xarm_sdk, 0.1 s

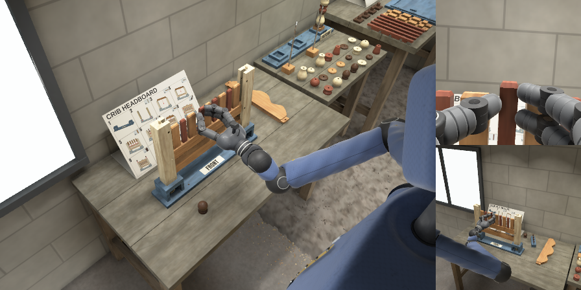R 808 -136 1038, 98 17 13, 17 -99 0, 15, tips 0 -19 176, 15 18 178, -15 18 177. Base. Camera 26 359 1889, 55 -39 -74, -57 -82 1
arm.set_servo_cartesian([808.3, -135.8, 1038.1, -1.4, -82.2, -168.7])
arm.set_gripper_position(81)
arm.move_thumb(0.0, -18.7, 175.8)
arm.move_index(15.2, 18.3, 177.6)
arm.move_middle(-15.2, 18.4, 177.4)
base.move(0.0, 0.0, 0.0)

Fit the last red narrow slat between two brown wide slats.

arm.set_servo_cartesian([811.8, -135.4, 1033.4, -2.6, -84.1, -167.7])
arm.set_gripper_position(1)
arm.move_thumb(0.0, -6.1, 170.8)
arm.move_index(15.2, 9.9, 174.3)
arm.move_middle(-15.2, 8.5, 174.1)
base.move(-0.1, 0.2, 0.0)
